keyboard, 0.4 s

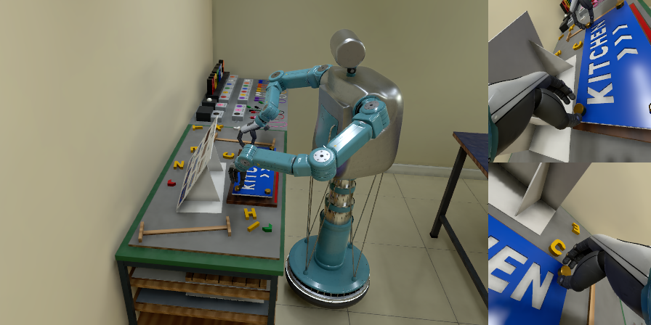R 34 919 1760, -3 100 1, -97 -3 23, 25, tips 16 25 124, 24 65 125, 6 65 125. L -7 902 1371, -1 100 2, 49 3 -87, 31, tips 15 -25 124, 24 -71 125, 6 -71 124. Base. Camera 1820, 1 50 86, 100 -2 0

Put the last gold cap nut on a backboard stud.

R> q34 z11 thumb -1 -4 0 index 0 6 0 middle 0 5 0 L> d1 f3 w1 q33 z4 thumb 0 3 1 index 0 -1 1 middle 0 -1 1
